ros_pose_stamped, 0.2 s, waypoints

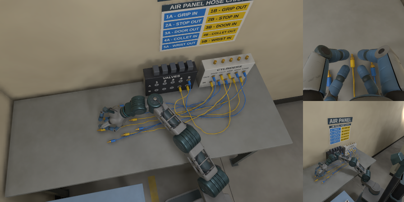R 678 411 91, 17 71 -68, 57 -64 -52, 31, tips 0 -25 157, 25 0 157, 0 25 157, -25 0 157. Base. Camera 176 332 1226, 43 -16 -89, -33 -94 1
pose: {position: {x: 0.6783, y: 0.4114, z: 0.0910}, orientation: {x: -0.883, y: -0.246, z: -0.195, w: 0.348}}
gripper: {position: 0.0314}
thumb: {thumb_x: 0.0000, thumb_y: -0.0252, thumb_z: 0.1571}
index: {index_x: 0.0252, index_y: 0.0000, index_z: 0.1573}
middle: {middle_x: 0.0000, middle_y: 0.0251, middle_z: 0.1571}
ring: {ring_x: -0.0253, ring_y: 0.0000, ring_z: 0.1571}
base: {forward: 0.0000, left: 0.0000, turn_left: 0.000}

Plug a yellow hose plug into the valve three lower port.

pose: {position: {x: 0.6795, y: 0.4312, z: 0.0758}, orientation: {x: -0.875, y: -0.273, z: -0.185, w: 0.354}}
gripper: {position: 0.0316}
thumb: {thumb_x: 0.0000, thumb_y: -0.0255, thumb_z: 0.1569}
index: {index_x: 0.0255, index_y: 0.0000, index_z: 0.1574}
middle: {middle_x: 0.0000, middle_y: 0.0260, middle_z: 0.1572}
ring: {ring_x: -0.0256, ring_y: 0.0000, ring_z: 0.1573}
base: {forward: -0.0002, left: 0.0000, turn_left: -0.001}
